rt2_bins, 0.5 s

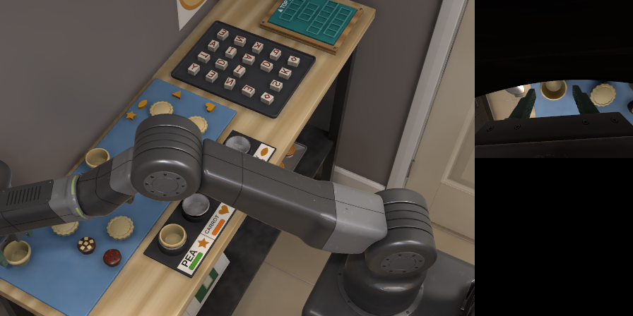R 727 279 61, 6 0 -100, 0 -100 0, 66. Base. Camera 13 663 1226, 29 -54 -79, -88 -48 0

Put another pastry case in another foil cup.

0 128 129 123 128 127 128 102 128 128 128
